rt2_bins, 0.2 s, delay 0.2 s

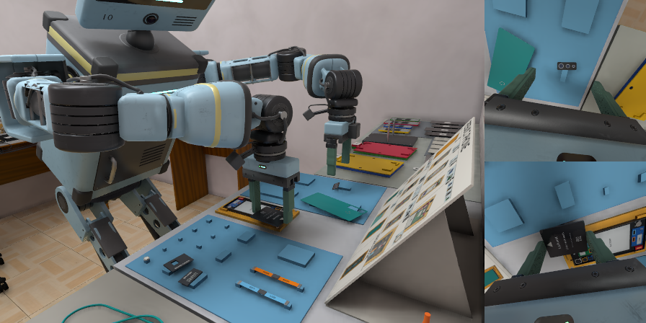R 549 -43 792, 1 0 -100, -99 11 -1, 71. L 598 230 822, 0 0 -100, 0 100 0, 100. Base. Camera 854 -558 1098, -56 77 -31, 82 58 -5

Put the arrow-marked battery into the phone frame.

0 107 139 124 127 129 135 99 128 128 128 128 128 128 24 128 128 128
